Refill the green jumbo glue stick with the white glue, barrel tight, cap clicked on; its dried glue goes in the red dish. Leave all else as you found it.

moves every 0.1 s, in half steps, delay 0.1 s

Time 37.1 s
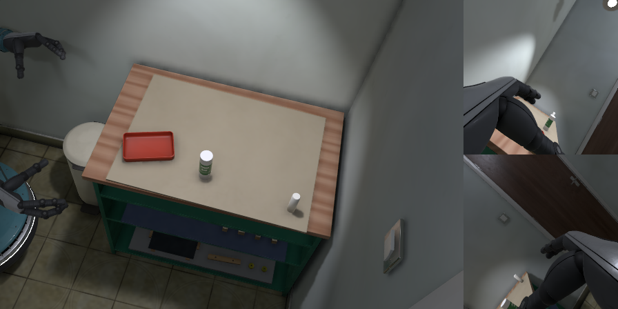C556 R424752389587500550550504414096t515488623i521606624m504606625e305752357 L398750478551512415416529454096t515512623i521394624m504394625e286746531

hold
B501498501
B504494503
B508489505
B513484508
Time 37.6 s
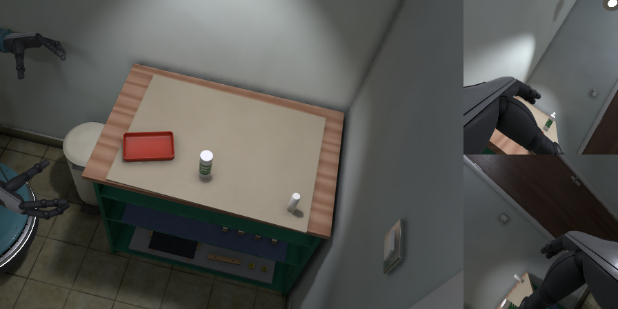C556 R426751387586500551551504414096t515488623i521606624m504606625e308752355 L399750477551512415416529454096t515512623i521394624m504394625e287746528

B517478511
B520473514
B523468516
B527464518
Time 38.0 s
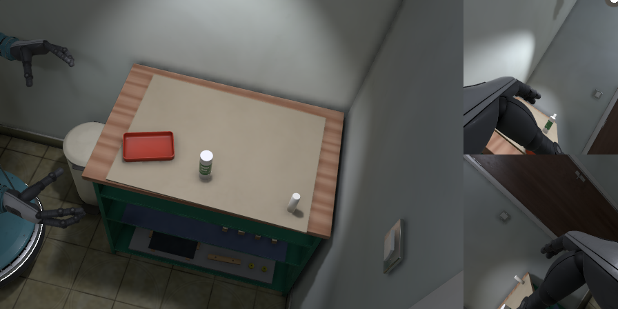C556 R437751381584500554554504416096t515488623i521606624m504606625e321752344 L407750470555512417418529450096t515512623i521394624m504394625e293746516

B531460520
B533456521
B535453523
B538451525
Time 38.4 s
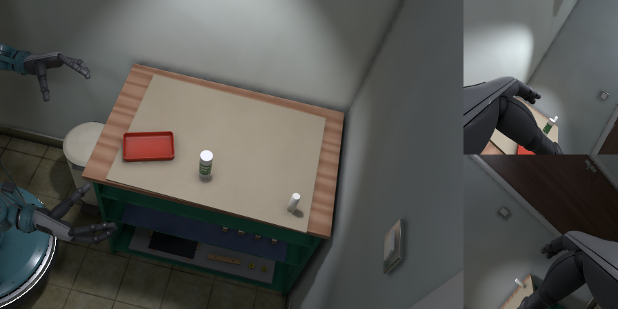C556 R455752373581500559559504419096t515488623i521606624m504606625e337752332 L420750460559512420421529446096t515512623i521394624m504394625e301746503

B540448526
B541446527
B542445528
B543445528
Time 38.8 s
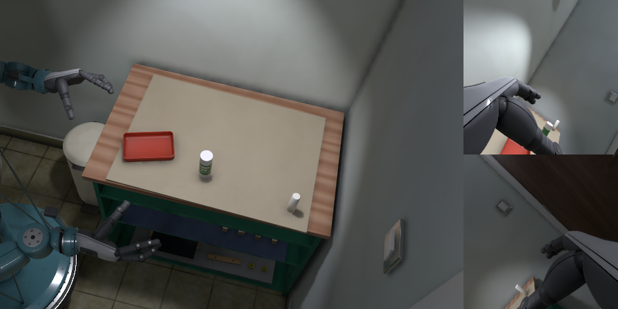C556 R483752363575500566566504425096t515488623i521606624m504606625e373752308 L440750446567512426427529438096t515512623i521394624m504394625e320746475

B543444528
B543444528
B542445528
B541447527
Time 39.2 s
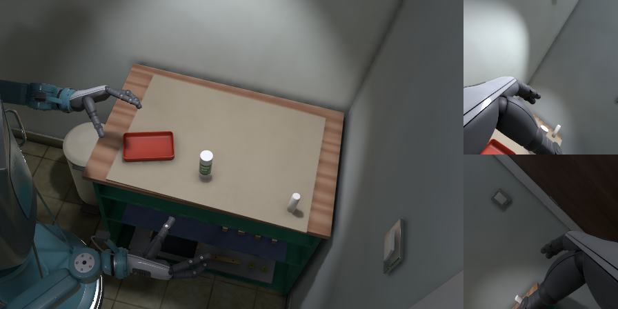C556 R507752356570500572572504430096t515488623i521606624m504606625e398752296 L458750436572512432432529433096t515512623i521394624m504394625e334746458

B540448526
B538450525
B536453523
B533457522
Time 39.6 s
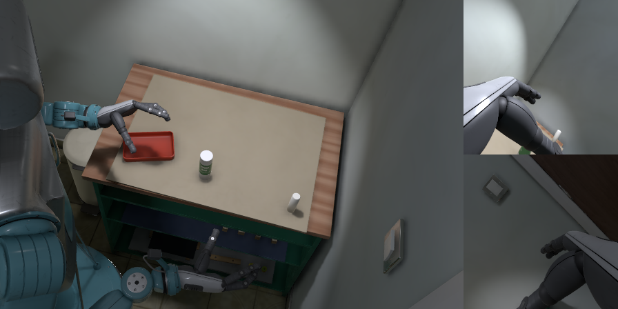C556 R533752351564500577577504436096t515488623i521606624m504606625e429752282 L477750427577512438437529428096t515512623i521394624m504394625e352746439

B530460520
B527464518
B524468516
B520473513
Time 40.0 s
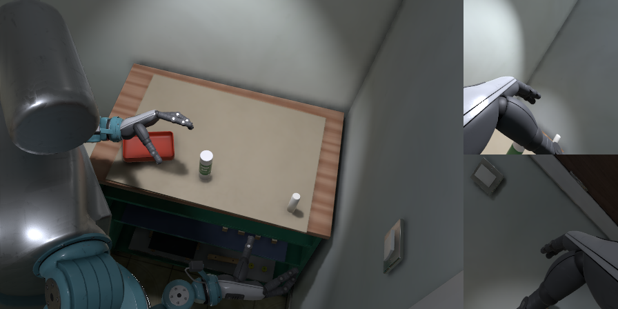C556 R552752349559500581581504441096t515488623i521606624m504606625e454752273 L492750421581512442442529424096t515512623i521394624m504394625e367746425

B516478511
B512484508
B508489506
B504494503
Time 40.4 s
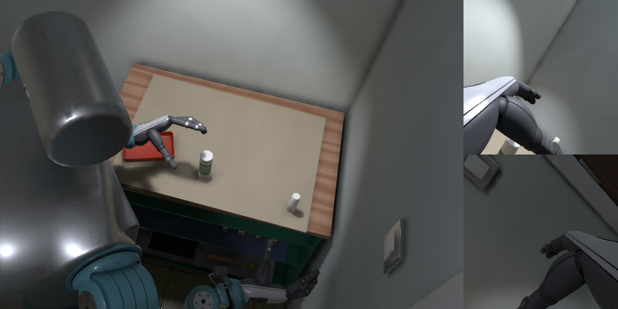C556 R562752348556500583583504444096t515488623i521606624m504606625e468752269 L500750418583512445444529422096t515512623i521394624m504394625e376746417

hold
hold
hold
hold
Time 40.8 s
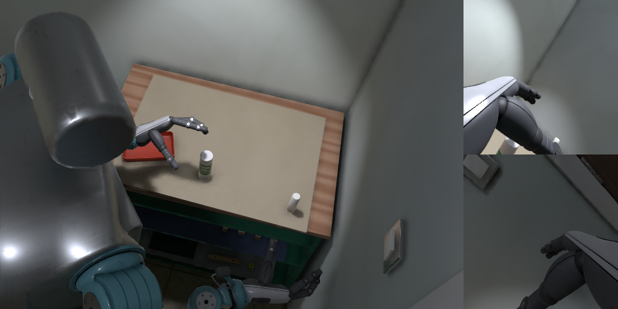C556 R563752349556500583583504444096t515488623i521606624m504606625e470752268 L501750418583512445444529422096t515512623i521394624m504394625e377746416

hold
hold
Li501500500
Li502500500m501500500
Lm502500500
hold
hold
Li501500500
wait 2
R486516541494474500500t500505501i500495501m500494500 L515500508520510516500t500495501i500508501m500506500
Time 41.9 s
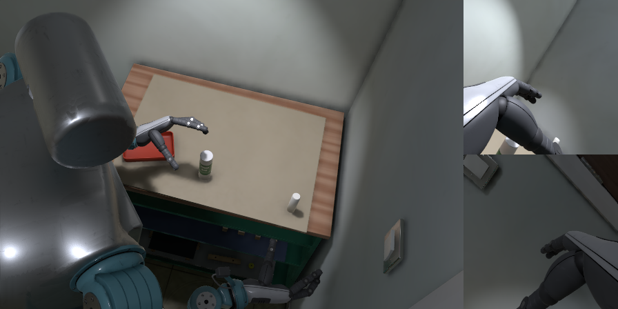C556 R563752348556500583583504444096t515488623i521606624m504606625e470752268 L501750418583512445444529422096t515512623i524395624m506394625e377746416

R474530579488448502500t500511501i500489501m500489500 L530498513541518535500t500490501i500514501m500511500
R469536597485438507500t500511501i500488501m500488500 L536500519550522542500t500489501i500514501m500512500
R468536598487436511500t500512500i500488500m500488500 L534500518550520542500t500487500i500511500m500512500
R469536595489436512500t500512500i500489500m500488500 L532502519550518542500t500488500i500511500m500512500e591414642
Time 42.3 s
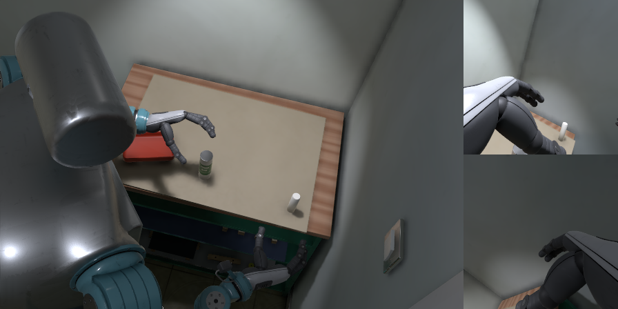C556 R556758365524508597597504476081t515499624i521594626m504595625e482750264 L506751421569546444428534439080t515502624i524409626m506405625e384738447

R470538592490436514500t500512500i500489500m500488500 L530504521550520540500t500488500i500509500m500512500e587440589
R469538595491436510500t500505500i500498500m500498500 L531504517550526540500t500494500i500504500m500505500e591458562
R469538597493436504500t501517499i500490499m500495499 L532504514551530538500t500496500i500502500m501505500
R470538599495434497500t500502500i500497500m500497500 L532504512551540533500t500498500i500502500m500502500
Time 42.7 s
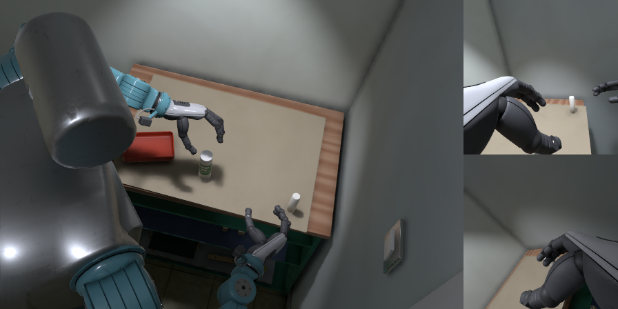C556 R547767389471515595596511527057t515512624i521583625m504585625e515744270 L513754426537585462409526468057t515489624i524418626m506417625e409722472

R468538599494434489500t500510499i500492499m500494499 L530502509550552529500t500487499i499508499m500507499
R467538602494434481500t499495500i500502500m500498500 L526504508548564522500t500499500i500501500m500501500
R463538603492434477500 L521506506541576516500t500501500
R457540599491436473500 L514508504535588509500
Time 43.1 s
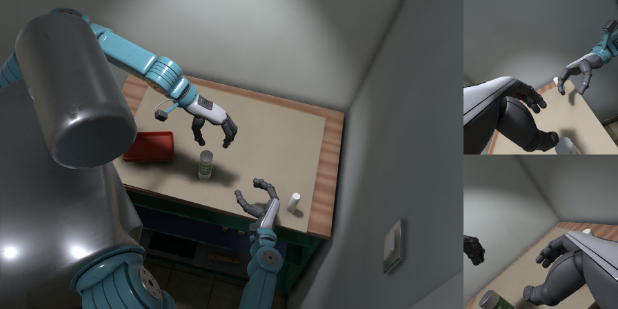C556 R538776409433524570573503569050t515515624i521579625m504580625e529743295 L517756428509598485403512519049t515485624i524421626m506420625e426714477

R454542588489438474500t500498500 L509506501528596507500
R454542564489446479500 L502506499520600504500i500499500
R456540538490458484500 L497508499513602500500
R472528516492476490500 L494508496506604498500
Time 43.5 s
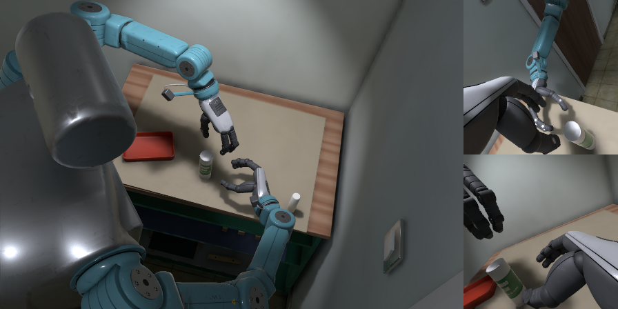C556 R529784422417538540543499590052t515513624i521580625m504580625e530739320 L518758430500600498433501574052t515487624i524420626m506420625e436710477

R489512506496490495500 L494508494502606499500
L492506494502606499500
L490508497502608499500
L490508497500608500500e583484459
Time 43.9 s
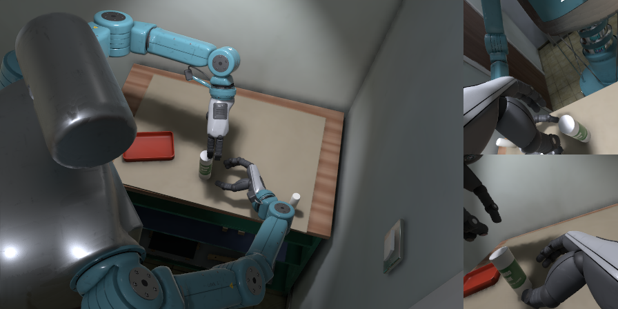C556 R526787423415541533536500593052t515513624i521580625m504580625e529737328 L516759429500600500515500599052t515487624i524420626m506420625e455711470

L492508496500608500500e580480456
L492508496502608499500e571482453
L490510497502604499500e562468460
L493506498502570499500e540466476
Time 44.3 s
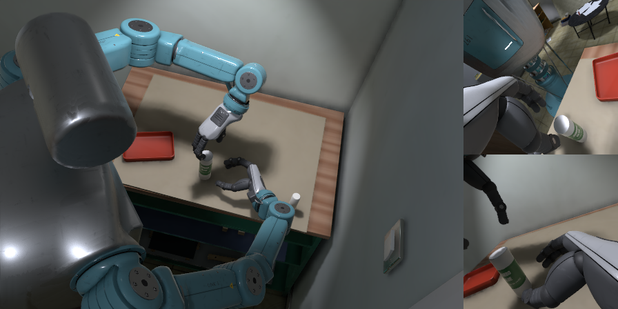C556 R526787423415541533536500593052t515513624i521580625m504580625e529737328 L514761428500600500581500559052t515487624i524420626m506420625e471706460

L498502501500528500500
L500502500500506500500
hold
hold
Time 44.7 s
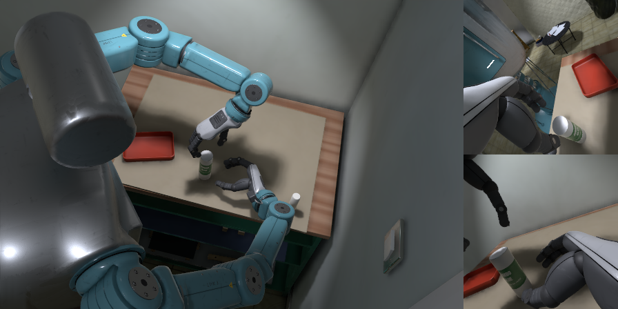C556 R526787423415541533536500593052t515513624i521580625m504580625e529737329 L513762428500600500588500548052t515487624i524420626m506420625e473704459

L500500500
R492504503t500501500i500499500 L498510501t500499500i500501500m500501500
R474514511 L495532504
R460522518t500505500i500496500m500496500 L496552506t500495500i500504500m500505500
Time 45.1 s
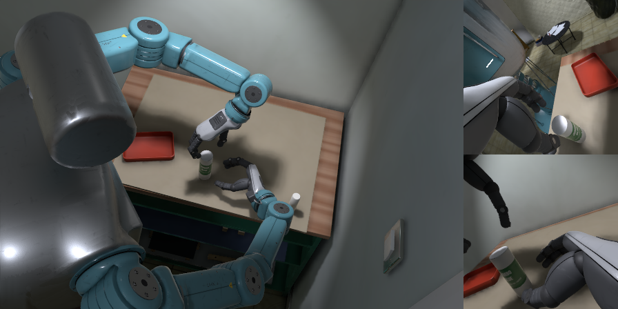C556 R525787423415542533536500593052t515513624i521580625m504580625e528737329 L513763428500600500588500548052t515487624i524420626m506420625e473704459

R460522518i500495500 L497558505i500505500m500505500
R465520514t500505500i500495500m500496500 L500558500t500495500i500505500m500505500
R466518512t500504500i500495500m500496500 L499558498t500496500i500505500m500505500
R472514510t500504500i500496500m500496500 L500548500t500496500i500506500m500505500
